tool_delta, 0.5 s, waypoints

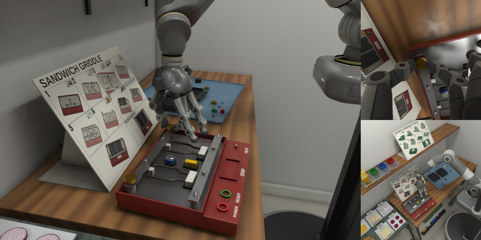R -19 361 752, -1 100 0, 83 1 -56, 18, tips 0 -22 175, 30 98 175, 0 19 177, -30 102 174. Base. Camera 1301, 1 42 91, 100 -3 0

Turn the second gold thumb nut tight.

R503500499500500500509t500495500i500500500m500505500r500501500 B500500500
